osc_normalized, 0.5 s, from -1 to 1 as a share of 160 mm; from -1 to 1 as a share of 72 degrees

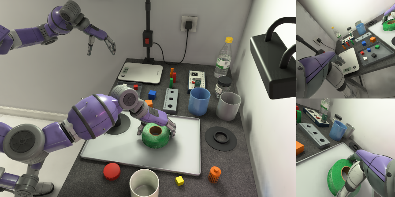R 748 -124 32, 0 0 -100, 100 0 0, 96, tips 15 -18 121, 21 110 122, 4 104 125, -12 103 121. L 527 299 151, 0 0 -100, -100 0 0, 96, tips 15 12 123, 21 -106 124, 4 -106 125, -13 -107 122. Base. Camera 672 -643 649, 7 76 -65, 100 -9 0

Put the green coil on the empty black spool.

[0.002, 0.000, 0.000, 0.000, 0.000, 0.000, -0.91, 0.005, 0.194, 0.027, -0.003, -0.126, 0.041, 0.000, -0.052, 0.004, 0.001, -0.014, 0.000, 0.000, 0.000, 0.000, 0.000, 0.000, 0.000, -1.00, 0.000, 0.000, 0.000, 0.000, 0.000, 0.000, 0.000, 0.000, 0.000, 0.000, 0.000, 0.000, 0.000, 0.000, 0.000]
